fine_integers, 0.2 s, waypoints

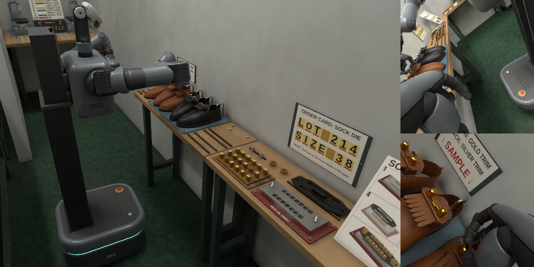R 559 78 874, 9 -11 -99, 89 46 3, 0, tips 16 34 107, 25 57 108, 6 45 64, -14 43 56. L 249 441 876, 2 0 -100, -21 98 -1, 45, tips 17 -4 124, 27 -88 125, 6 -44 75, -13 -40 66. Base. Camera -140 -1425 1485, 42 77 -48, 88 -47 3
55882,7800,87408,15617,25643,-664,0,1634,3442,10680,2485,5681,10818,560,4488,6366,-1355,4270,5632,24928,44082,87555,-3252,31062,-51,4491,1687,-428,12368,2729,-8776,12502,560,-4361,7458,-1309,-4003,6646,0,0,0

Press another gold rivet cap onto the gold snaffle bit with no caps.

55884,7581,88186,15622,25659,-719,439,1634,3078,10740,2482,5903,10839,560,4507,6430,-1344,4293,5696,24974,44068,87574,-3251,31067,-43,4469,1712,-439,12366,2708,-8760,12502,560,-4387,7436,-1312,-3989,6670,-1,0,5
